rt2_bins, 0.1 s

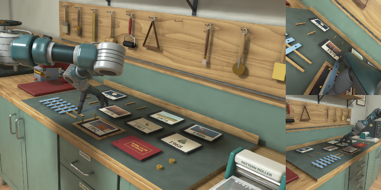R 348 -411 93, 6 0 -100, 72 -69 5, 96, tips 14 -19 120, 23 126 113, 3 108 126, -15 127 113, -28 76 109. Base. Camera -1007 -529 612, 95 -9 -31, -7 -100 6

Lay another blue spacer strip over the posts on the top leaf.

0 129 129 126 128 128 128 0 128 128 128 128 128 128 128 128 128 128 128 128 128 128 128 128 128 128
